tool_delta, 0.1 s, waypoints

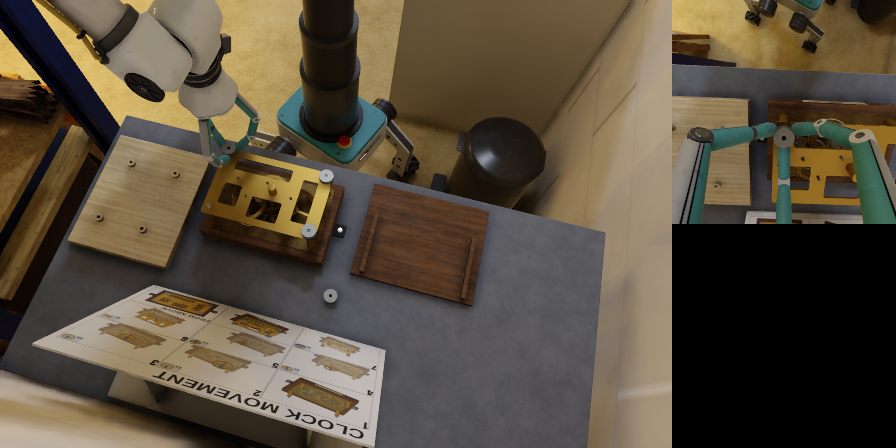R -186 777 459, 0 100 -1, 73 0 -68, 19, tips 0 -16 199, 14 8 199, -14 8 199. Base. Camera 872, 0 93 38, 100 0 0

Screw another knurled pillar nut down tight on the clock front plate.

R500500508500501501485t500509497i488493495m513493495 B500500500
